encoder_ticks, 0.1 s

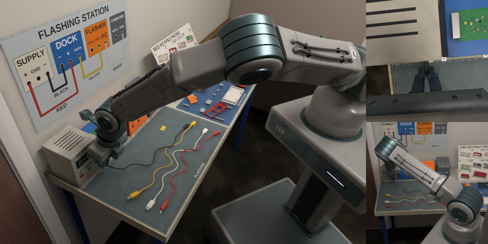R joints -4 68 -37 81 47 31 5, 665 -244 48, 18 -24 -95, -80 -60 0, 9. Torso joints 506. Base. Camera 717 326 666, -37 -67 -64, -90 44 5
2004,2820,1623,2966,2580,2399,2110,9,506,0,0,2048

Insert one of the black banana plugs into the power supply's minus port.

2020,2834,1623,2938,2581,2393,2107,0,506,0,0,2048
